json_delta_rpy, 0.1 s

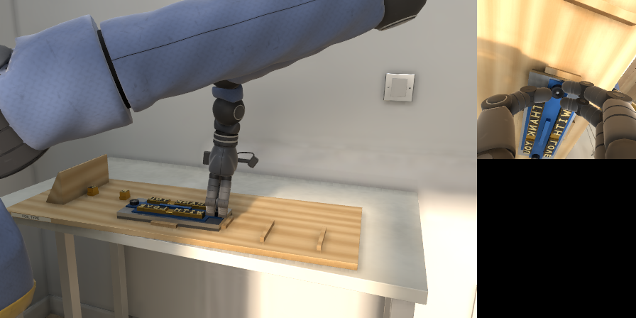R 643 -239 44, -2 10 -99, -93 -37 -2, 14, tips 0 -19 159, 15 18 161, -15 17 160. Base. Camera -232 -723 447, 87 42 -26, 44 -90 1

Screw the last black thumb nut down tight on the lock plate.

{"arm": {"grip": 0.00, "thumb": {"thumb_x": 0.0, "thumb_y": 10.3, "thumb_z": -4.9}, "index": {"index_x": 0.0, "index_y": -3.4, "index_z": -3.6}, "middle": {"middle_x": 0.0, "middle_y": -4.5, "middle_z": -3.5}}}
